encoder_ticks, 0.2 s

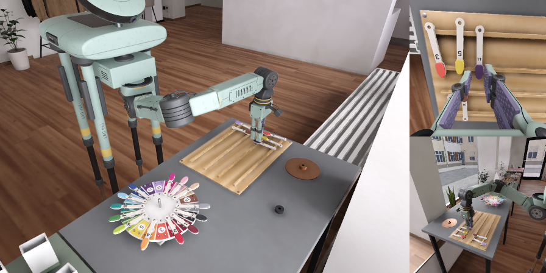R joints 16 109 -84 98 -70 93 75, 634 294 47, 0 -1 -100, 16 -99 0, 24. Torso joints 550. Base. Camera 1204 -535 690, -61 57 -55, 68 73 -1
2227,3287,1091,3162,1247,3109,2898,24,550,0,0,2048

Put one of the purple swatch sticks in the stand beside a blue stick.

2228,3286,1091,3164,1246,3108,2898,24,550,0,0,2048
